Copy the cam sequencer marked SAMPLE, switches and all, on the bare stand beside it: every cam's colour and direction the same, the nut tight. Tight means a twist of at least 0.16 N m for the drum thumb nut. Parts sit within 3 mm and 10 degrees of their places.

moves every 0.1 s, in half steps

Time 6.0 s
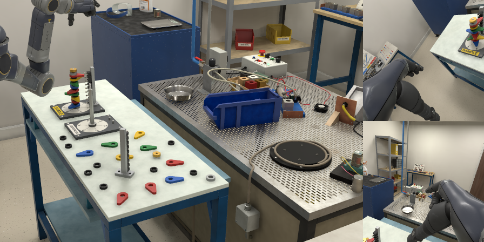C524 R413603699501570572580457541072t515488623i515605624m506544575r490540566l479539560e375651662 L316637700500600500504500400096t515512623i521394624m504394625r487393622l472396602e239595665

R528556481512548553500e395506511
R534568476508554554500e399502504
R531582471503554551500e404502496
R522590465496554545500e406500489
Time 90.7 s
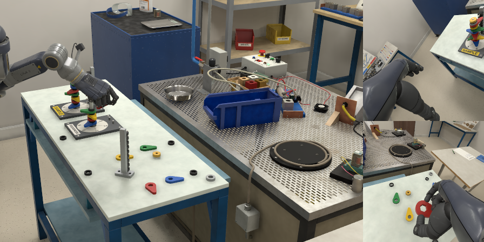C524 R434667652514591538594500465019t517523607i517569608m506545563r489543556l478542551e336655657 L316637700500600500504500400096t515512623i521394624m504394625r487393622l472396602e239595665

R465484596500506500500
R467488599500506500500
R467492599500506500500
R465496598502506501500
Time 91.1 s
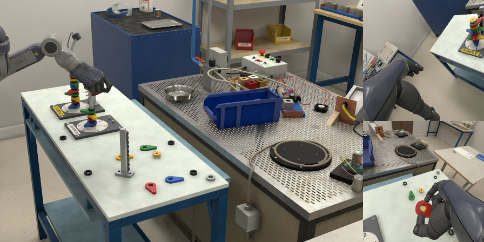C524 R426664674516591537592500461019t517523607i517569608m506545563r489543556l478542551e324651653 L316637700500600500504500400096t515512623i521394624m504394625r487393622l472396602e239595665

R465498598502506501500
R467502597500508500500
R467506597500508500500e496484507
R467510599502508501500e501482513
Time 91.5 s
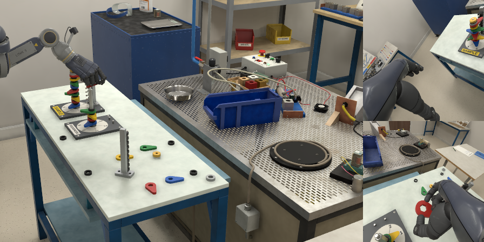C524 R419665696518591536590500456019t517523607i517569608m506545563r489543556l478542551e321649653 L316637700500600500504500400096t515512623i521394624m504394625r487393622l472396602e239595665

R465514596502508501500
R468518587502510501500
R473520576502510501500
R481522555502508501500
